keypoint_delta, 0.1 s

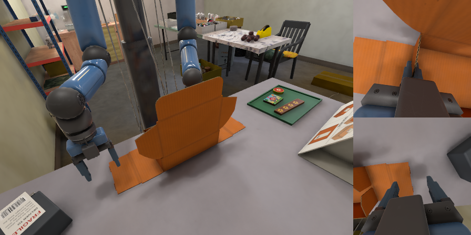R -261 413 305, 8 99 -12, -85 0 -53, 76. L 87 474 503, 23 88 -41, -87 -1 -50, 6. Base. Camera 495, -5 61 79, 100 9 0

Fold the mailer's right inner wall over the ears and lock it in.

R475528472485504523488503518 L498509501508501503500500499 B500500500
